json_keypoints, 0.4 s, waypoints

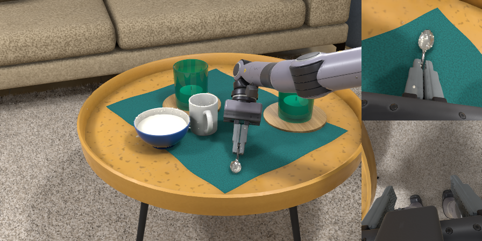R 454 7 570, 0 0 -100, 0 -100 0, 94. L 380 560 439, -62 33 -71, 40 91 7, 6. Camera -607 935 1135, 84 -19 -50, -25 -97 -4
{"right": {"points": [454.4, 6.8, 690.2, 454.4, 63.8, 570.2, 454.2, -50.2, 570.2]}, "left": {"points": [454.3, 520.0, 524.4, 385.2, 571.8, 440.0, 374.7, 548.0, 438.1]}}

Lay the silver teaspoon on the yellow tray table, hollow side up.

{"left": {"points": [454.3, 520.0, 522.5, 385.2, 571.7, 438.1, 374.7, 548.1, 436.2]}}
